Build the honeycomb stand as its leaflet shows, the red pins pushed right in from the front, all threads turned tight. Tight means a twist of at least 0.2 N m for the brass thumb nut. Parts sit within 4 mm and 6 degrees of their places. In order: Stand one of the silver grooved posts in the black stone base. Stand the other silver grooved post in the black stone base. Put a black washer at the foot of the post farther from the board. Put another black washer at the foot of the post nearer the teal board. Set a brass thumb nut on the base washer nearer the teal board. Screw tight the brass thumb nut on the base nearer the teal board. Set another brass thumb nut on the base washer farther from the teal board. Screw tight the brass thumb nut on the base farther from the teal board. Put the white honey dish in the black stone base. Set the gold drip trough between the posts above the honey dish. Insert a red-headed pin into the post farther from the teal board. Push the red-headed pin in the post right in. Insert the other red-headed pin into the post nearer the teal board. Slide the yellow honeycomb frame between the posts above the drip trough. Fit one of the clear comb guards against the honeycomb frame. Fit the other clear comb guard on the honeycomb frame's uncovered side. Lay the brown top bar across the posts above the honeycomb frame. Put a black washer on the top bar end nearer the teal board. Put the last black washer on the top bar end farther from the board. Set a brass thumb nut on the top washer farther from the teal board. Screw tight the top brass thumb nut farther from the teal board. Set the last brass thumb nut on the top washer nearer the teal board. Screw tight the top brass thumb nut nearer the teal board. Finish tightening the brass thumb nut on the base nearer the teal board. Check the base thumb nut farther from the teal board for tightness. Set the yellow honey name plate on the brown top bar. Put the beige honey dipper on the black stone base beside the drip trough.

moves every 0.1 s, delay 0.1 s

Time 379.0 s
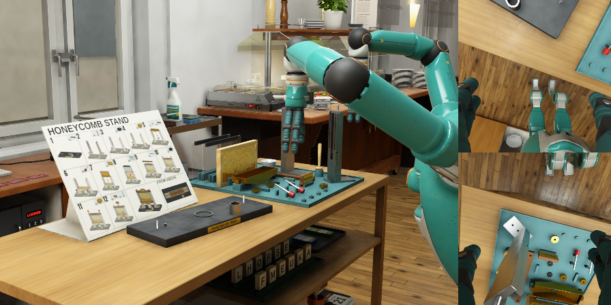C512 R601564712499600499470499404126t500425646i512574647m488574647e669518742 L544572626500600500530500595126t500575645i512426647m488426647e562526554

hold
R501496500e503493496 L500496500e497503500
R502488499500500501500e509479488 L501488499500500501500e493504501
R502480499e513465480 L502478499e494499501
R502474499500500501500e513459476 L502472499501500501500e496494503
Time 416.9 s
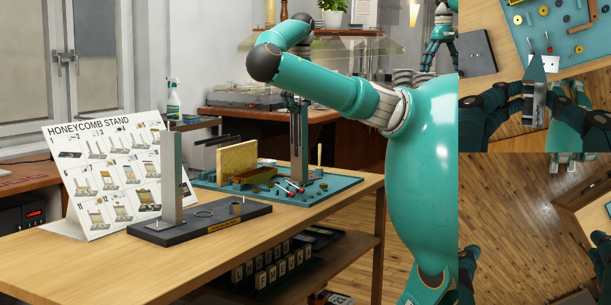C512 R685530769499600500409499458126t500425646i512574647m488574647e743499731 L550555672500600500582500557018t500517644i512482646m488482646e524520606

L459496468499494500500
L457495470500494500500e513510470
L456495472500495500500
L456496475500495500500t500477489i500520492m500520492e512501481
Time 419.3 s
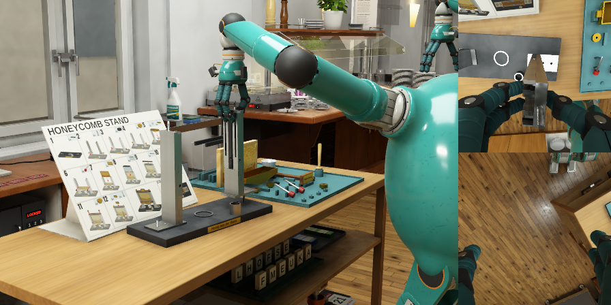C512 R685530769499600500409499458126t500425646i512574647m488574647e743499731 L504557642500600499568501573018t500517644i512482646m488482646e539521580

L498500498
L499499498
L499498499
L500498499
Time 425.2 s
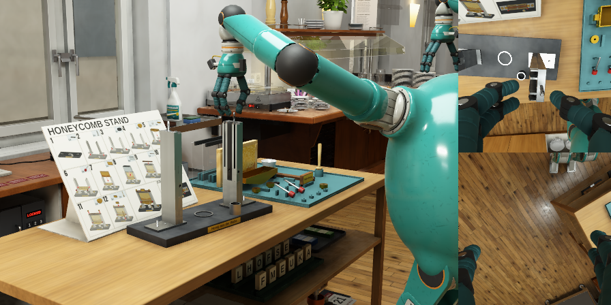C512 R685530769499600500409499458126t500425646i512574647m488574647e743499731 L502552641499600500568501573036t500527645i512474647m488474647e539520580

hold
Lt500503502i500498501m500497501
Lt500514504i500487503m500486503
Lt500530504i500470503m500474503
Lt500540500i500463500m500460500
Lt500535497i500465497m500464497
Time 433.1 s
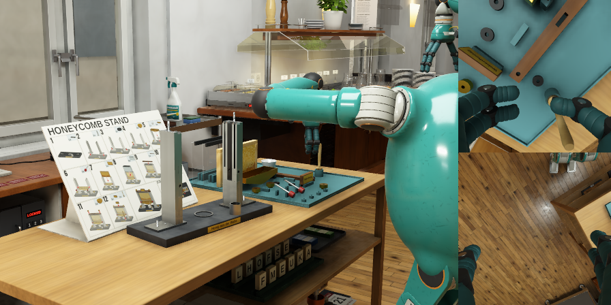C512 R685530769499600500409499458126t500425646i512574647m488574647e743499731 L570602738500600500490500600032t500525629i512476630m488476631e528551675

L505515503500459500500
L503518502500459500500
L501519501500461500500
L500516500500469499500
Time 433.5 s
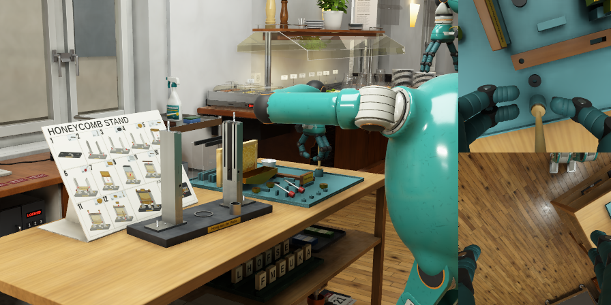C512 R685530769499600500409499458126t500425646i512574647m488574647e743499731 L572610739500600500429500570032t500525629i512476630m488476631e530556677

L500511500500478500500
L500506500500488500500
hold
hold
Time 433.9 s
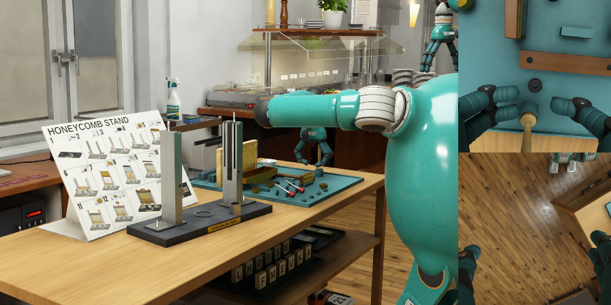C512 R685530769499600500409499458126t500425646i512574647m488574647e743499731 L572613739500600500416500554032t500525629i512476630m488476631e530558677

hold
L500510500
L500521501
L500525501
L500520501501500500500
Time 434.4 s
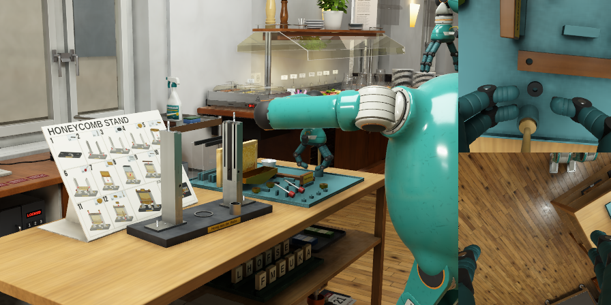C512 R685530769499600500409499458126t500425646i512574647m488574647e743499731 L572619739500600500416500554032t500525629i512476630m488476631e531562676

L500512500
hold
hold
hold
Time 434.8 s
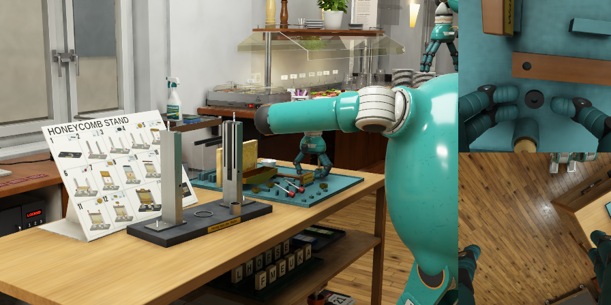C512 R685530769499600500409499458126t500425646i512574647m488574647e743499731 L572623739500600500416500554032t500525629i512476630m488476631e531563676

Lt500495500i500505500m500505500
hold
Li500505500m500505500
Lt500497500i500505500m500505500
Lt500498500i500505500m500505500
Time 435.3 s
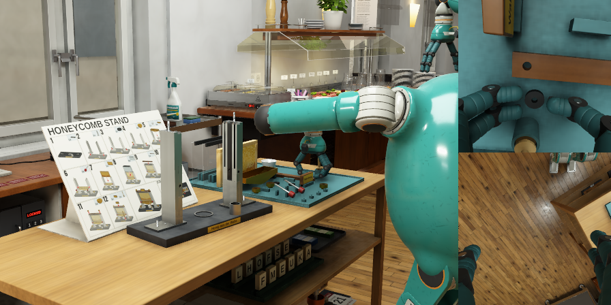C512 R685530769499600500409499458126t500425646i512574647m488574647e743499731 L572623739500600500416500554023t500521629i512480630m488480631e531563676

Lt500498500i500505500m500505500
Lt500497500i500505500m500505500
Lt500496500i500505500m500505500
Lt500496500i500505500m500505500
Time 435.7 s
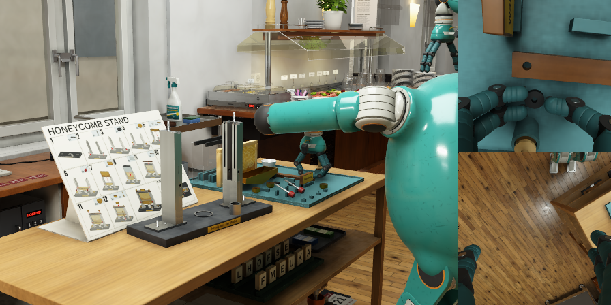C512 R685530769499600500409499458126t500425646i512574647m488574647e743499731 L572623739500600500416500554014t500518630i512486631m488487631e531563676

Lt500501500i500501500m500501500
Lt500498498i500502498m500501498
Lt500497497m500502498
hold
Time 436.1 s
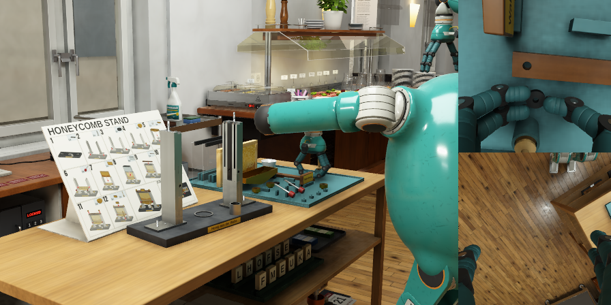C512 R685530769499600500409499458126t500425646i512574647m488574647e743499731 L572623739500600501416500554013t500518630i512488631m488488631e531563676

Lt500496498i500503499m500503499
Li500504499
hold
hold
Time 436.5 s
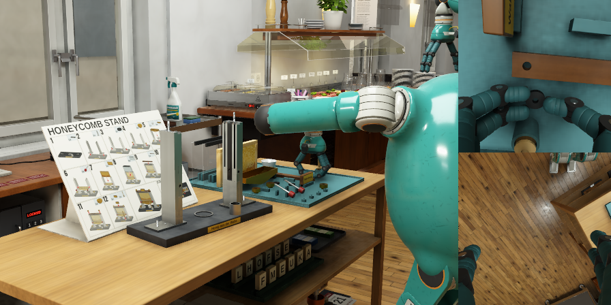C512 R685530769499600500409499458126t500425646i512574647m488574647e743499731 L572623739500600500416500554013t500518629i512487631m488488631e531563676

L501489500
L502477499
L505466494
L510460488e496477499
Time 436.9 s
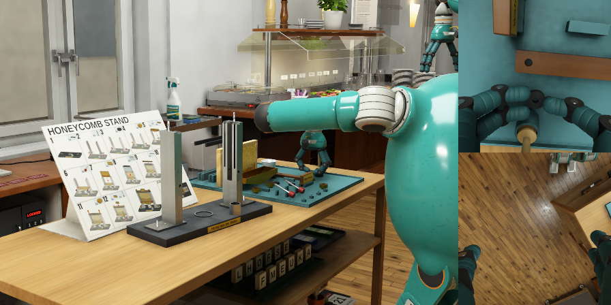C512 R685530769499600500409499458126t500425646i512574647m488574647e743499731 L572616739500600501416500554013t500518629i512487631m488488631e530559676

L513455484
L514455483
L514455483
L514455483e501466499
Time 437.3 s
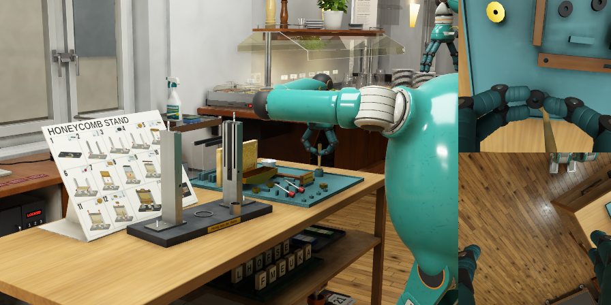C512 R685530769499600500409499458126t500425646i512574647m488574647e743499731 L577599733500600501416499554013t500518630i512487631m488488631e529551676

L514454483e502461498
L514454484e504460497
L514458484e505466498
L513461486e506468496
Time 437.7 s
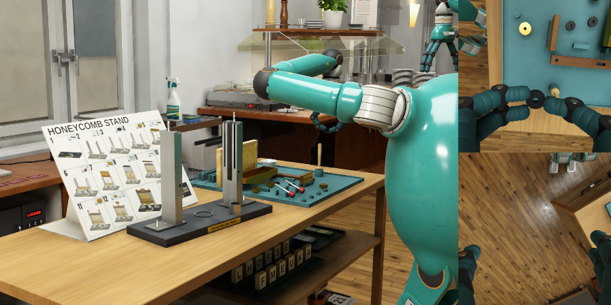C512 R685530769499600500409499458126t500425646i512574647m488574647e743499731 L584579726500600501416499554013t500518630i512487631m488488631e530535675

L510470489e506472495
L506478492e504480496
L503491496e502492499
Li500504497m500502499
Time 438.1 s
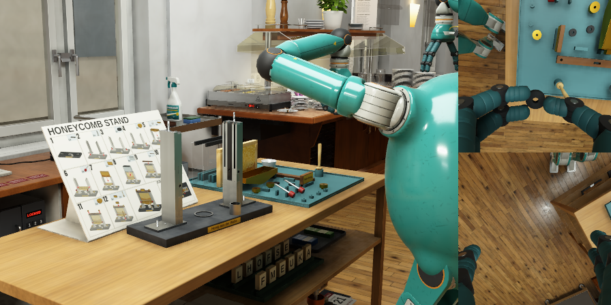C512 R685530769499600500409499458126t500425646i512574647m488574647e743500731 L588565720500600501416500554013t500518630i512487631m488488631e532523673

hold
hold
hold
B498504502
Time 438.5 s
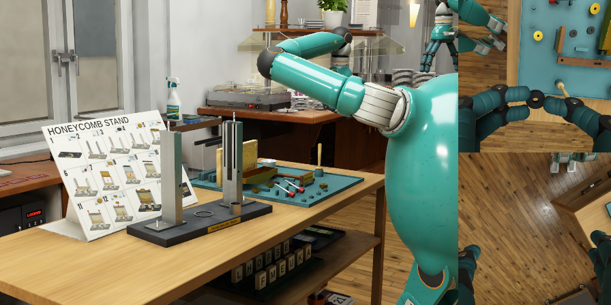C512 R685530769499600500409499458126t500425646i512574647m488574647e743499731 L588564720500600500416500554013t500518630i512487631m488488631e532523673

B495510506
B491517511
B487523514
B485528517
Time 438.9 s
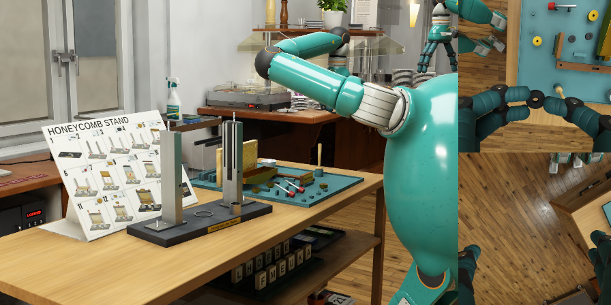C512 R679530766499600500410499456126t500425646i512574647m488574647e736499727 L583564715500600500415500552013t500518630i512487631m488488631e527523663

B484531519
B483532520
B483532519
B484530518
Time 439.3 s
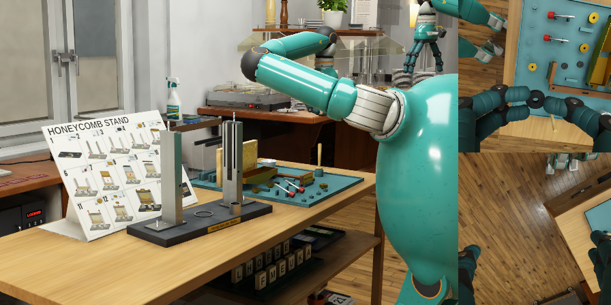C512 R662530754499600500413499451126t500425646i512574647m488574647e721499719 L570564697500600500412500547013t500518630i512487631m488488631e517523643

B486526516
B488521513
B492515509
B496509505
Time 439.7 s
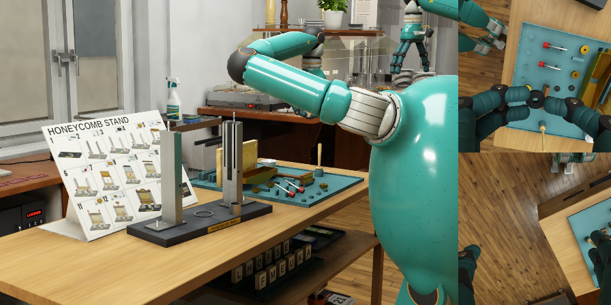C512 R651530745499600500415499447126t500425646i512574647m488574647e713499714 L561564684500600501410500543013t500518630i512487631m488488631e511523630

B499504502
B498505503
B496512507
B493519512
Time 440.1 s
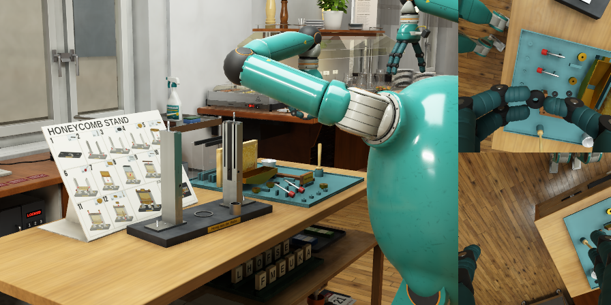C512 R647530743499600500416499446126t500425646i512574647m488574647e708499711 L558564681500600500409500542013t500518630i512487631m488488631e508523624

B490525515
B489530517
Li500505497m500502500 B488533519
B488533520
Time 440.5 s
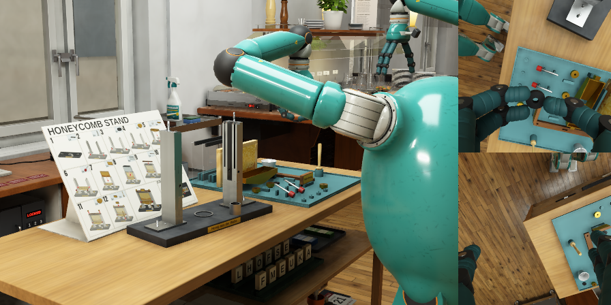C512 R636530734499600500418499442126t500425646i512574647m488574647e699499707 L549564669500600500407500538013t500518630i512487631m488488631e502523612

B488532519
B488530518
B490527516
Lt500496498i500501500m500504498 B492522513
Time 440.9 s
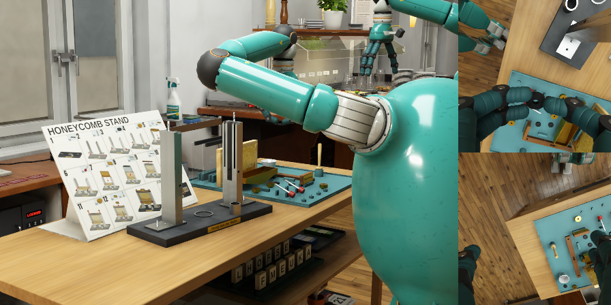C512 R618530720499600500422499437126t500425646i512574647m488574647e682499696 L535564649500600501405500532012t500517629i512491629m488486632e492523588

B494516510
B496510506
hold
hold
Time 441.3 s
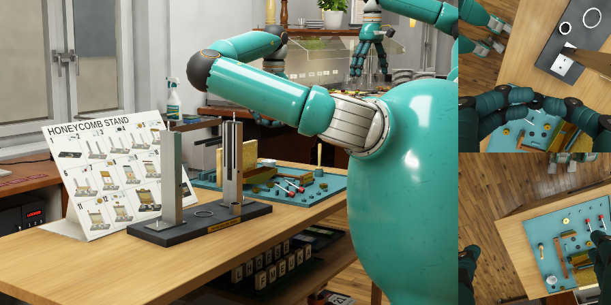C512 R611530714499600500424499435126t500425646i512574647m488574647e677499693 L530564641500600501404500529011t500517629i512491629m488486632e489523580

hold
hold
hold
L492497490
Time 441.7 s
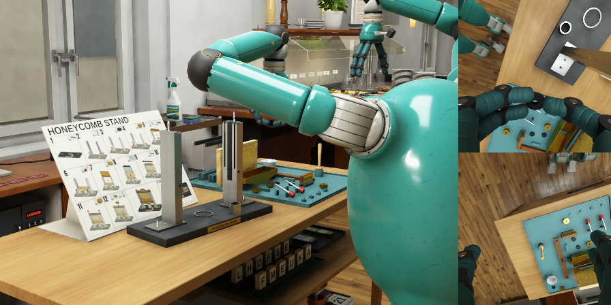C512 R611530715499600500424499435126t500425646i512574647m488574647e677499693 L531564642500600500404500529011t500517629i512491629m488486632e490523581

L484493481
L476489471
L470487463t500497499i500500501m500506497
L467486460
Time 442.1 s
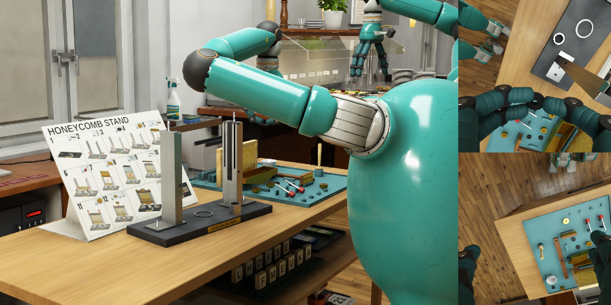C512 R611530715499600500424499435126t500425646i512574647m488574647e677499693 L524561634500600501404500529011t500517629i512491629m488486632e487522571

L467485459
L467485459
L466485460
L464486462500502500500
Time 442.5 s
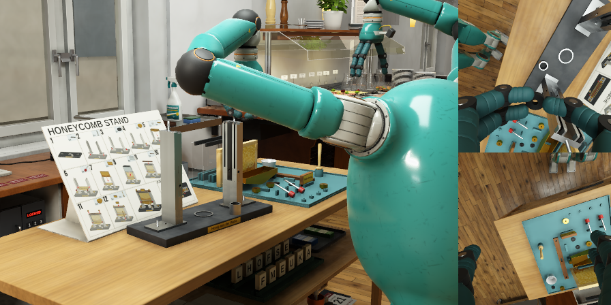C512 R611530715499600500424499435126t500425646i512574647m488574647e677499693 L508554614500600501404500529011t500517630i512491629m488486632e487522543

L461488464500504500500
L457491470500507500500
L452493477501511499500
L449496483502515499500
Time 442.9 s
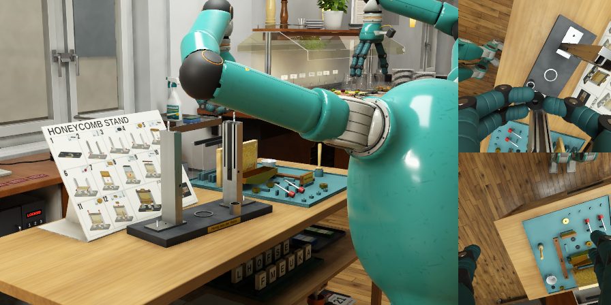C512 R611530714499600500424499435126t500425646i512574647m488574647e677499693 L490549599501600502407501537011t500517630i512491629m488486632e491523529

L447500487502517499500
L447506489502518499500e500502499
L450513491503518500500
L463528494502513500500
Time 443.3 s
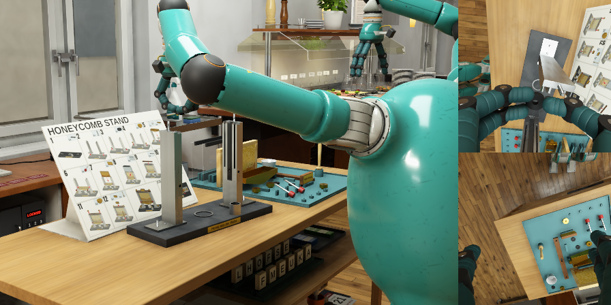C512 R611530715499600500424499435126t500425646i512574647m488574647e677499693 L469550593505600504418502557011t500517630i512491629m488486632e491524528

L477545498501508500500
L489552500
L497554500
L500555501
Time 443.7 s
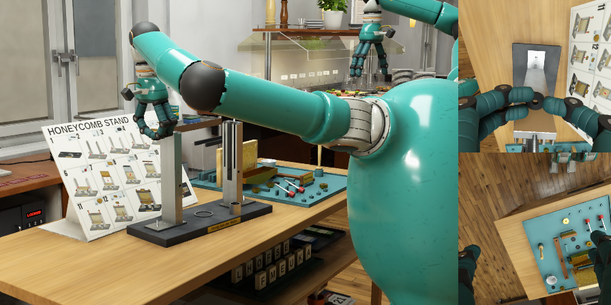C512 R611530715499600500424499435126t500425646i512574647m488574647e677499693 L458567591506600506426501567011t500517630i512491629m488486632e491528525

L500555501
L500553501
L500549500
L500538500
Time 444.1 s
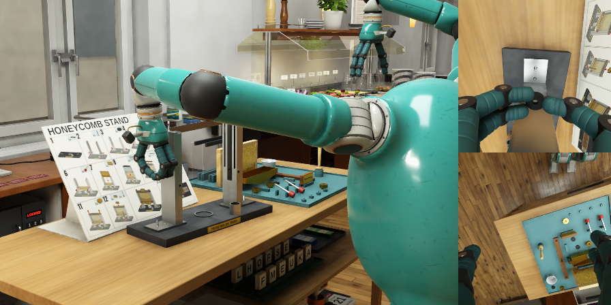C512 R611530715499600500424499435126t500425646i512574647m488574647e677499693 L458594591506600506426500568011t500517630i512491629m488486632e491533522

L500526500
L500513501t500497500m500506496
hold
L500500500
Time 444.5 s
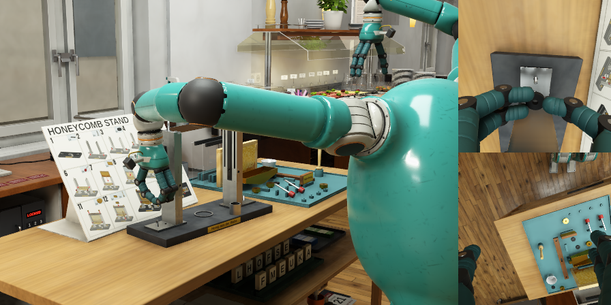C512 R611530715499600500424499435126t500425646i512574647m488574647e677499693 L458604591506600506426500568011t500517630i512491629m488487632e490534523

hold
L500502500
L500510500
L500519500
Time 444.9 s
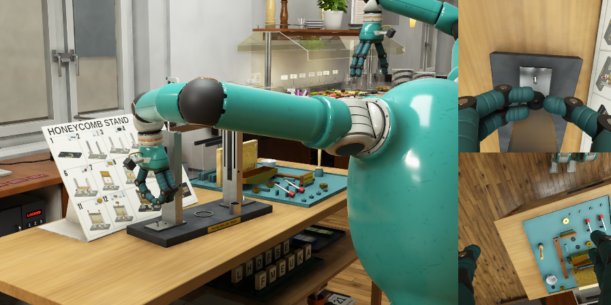C512 R611530715499600500424499435126t500425646i512574647m488574647e677499693 L458604591506600506426500567011t500518631i512491629m488487631e490534522

L500520499
L500516499t500496497m500505498
L500512500
L500510500e499500502
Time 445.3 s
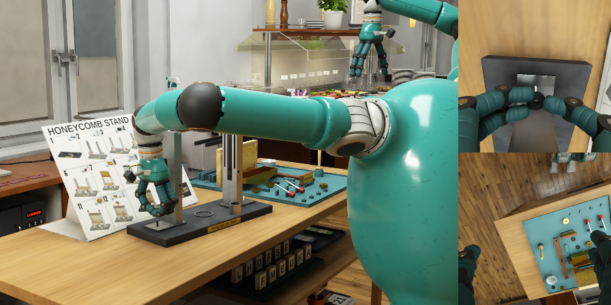C512 R611530715499600500424499435126t500425646i512574647m488574647e677499693 L458612591506600506426500568011t500518631i512491629m488487631e489537523

L500508501
L500506501
hold
L500501500
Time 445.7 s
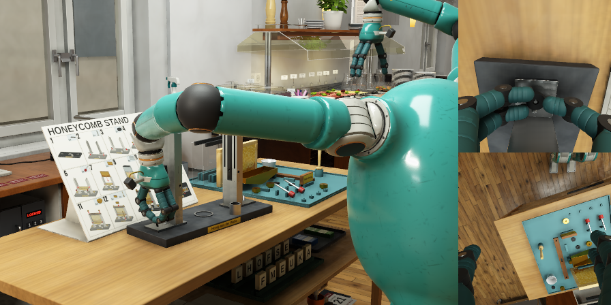C512 R611530715499600500424499435126t500425646i512574647m488574647e677499693 L458615591506600506426500568011t500517631i512491630m488487632e489537524

hold
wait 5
L501504501
L501507501t500497498m500504498
L501506500t500499499m500501499
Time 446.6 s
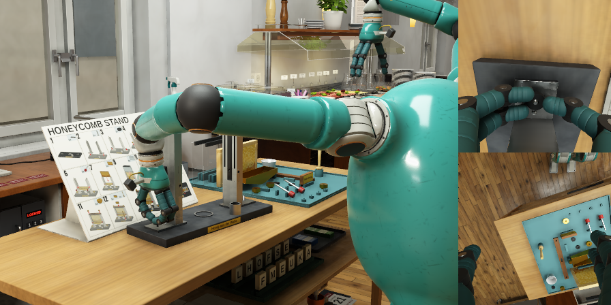C512 R611530715499600500424499435126t500425646i512574647m488574647e677499693 L458617591506600506426500568010t500517630i512491630m488488631e489538524

Lt500502501i500499500m500498501
Lt500503501i500497500m500496501
Lt500505501i500496501m500495501
Lt500506500i500494500m500494500
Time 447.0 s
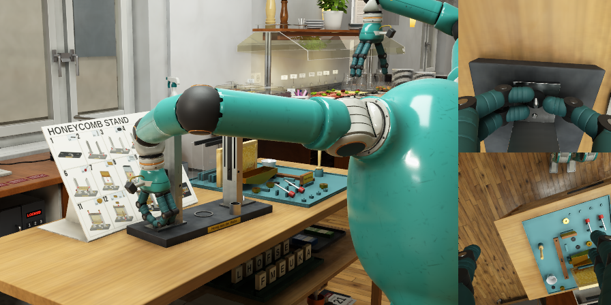C512 R611530715499600500424499435126t500425646i512574647m488574647e677499693 L458618591506600506426500568013t500518631i512490629m488486632e489538524

Lt500503499i500489501m500494499
Li500488501
Lt500499499i500493501m500498499
Li500498501
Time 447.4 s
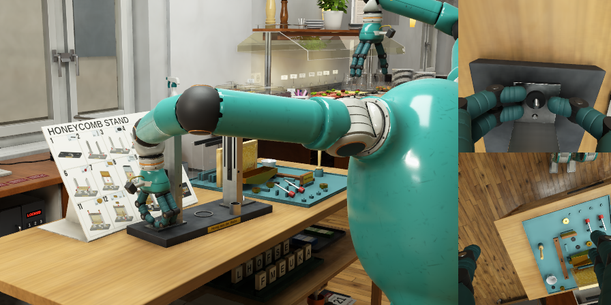C512 R611530715499600500424499435126t500425646i512574647m488574647e677499693 L458618591506600506426500568025t500522630i512480630m488480631e489538524

hold
Li500501500
Li500501500
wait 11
R493509500t500508500i500492500m500492500 L500489500t500507500i500493500m500493500
R485520500t500512500i500488500m500488500 L500476500
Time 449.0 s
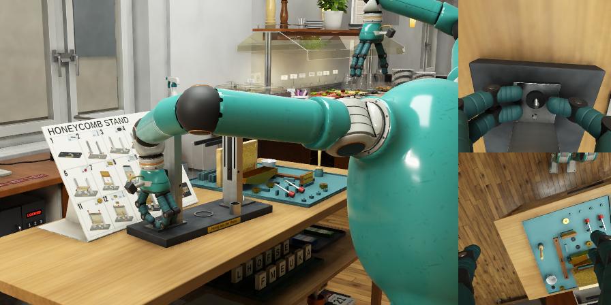C512 R611530715499600500424499435126t500425646i512574647m488574647e677499693 L458618591506600506426500568024t500521629i512480631m488480631e489538524

R478530500t500511500i500489500m500489500 L500464500501500501500
R472537500500499500500t500509499i500490499m500490499 L500457500501501502500
R469541500t500507500i500489500m500489500 L501452499502500503500
R469542501t500506500i500489500m500489500 L501449499503500503500
